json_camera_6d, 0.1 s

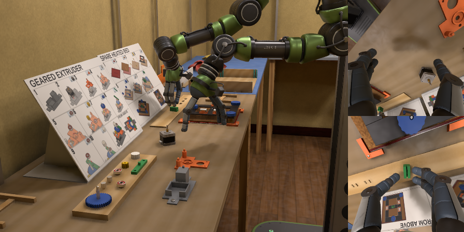R 1 -59 1624, 2 96 28, -46 26 -85, 26, tips 0 -22 145, 12 21 147, -12 21 146. L 93 22 1228, 2 96 28, -87 16 -47, 122, tips 0 70 146, 12 -69 147, -12 -69 147. Base. Camera 444, -2 -96 -28
{"right": {"position": [0.001, -0.059, 1.624], "rotation": [0.889, 0.112, -0.443, -0.457, 0.259, -0.851], "gripper": 0.026, "thumb": [0.000, -0.022, 0.145], "index": [0.012, 0.021, 0.147], "middle": [-0.012, 0.021, 0.146]}, "left": {"position": [0.093, 0.022, 1.228], "rotation": [0.500, 0.235, -0.834, -0.866, 0.157, -0.475], "gripper": 0.122, "thumb": [0.000, 0.070, 0.146], "index": [0.012, -0.069, 0.147], "middle": [-0.012, -0.069, 0.147]}, "base": [0.000, 0.000, 0.000]}

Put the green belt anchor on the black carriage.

{"right": {"position": [0.001, -0.040, 1.629], "rotation": [0.874, 0.117, -0.472, -0.486, 0.255, -0.836], "gripper": 0.026, "thumb": [0.000, -0.022, 0.145], "index": [0.012, 0.021, 0.147], "middle": [-0.012, 0.021, 0.146]}, "left": {"position": [0.093, 0.022, 1.228], "rotation": [0.500, 0.235, -0.834, -0.866, 0.156, -0.475], "gripper": 0.121, "thumb": [0.000, 0.070, 0.146], "index": [0.012, -0.069, 0.147], "middle": [-0.012, -0.069, 0.147]}, "base": [0.000, 0.000, 0.000]}
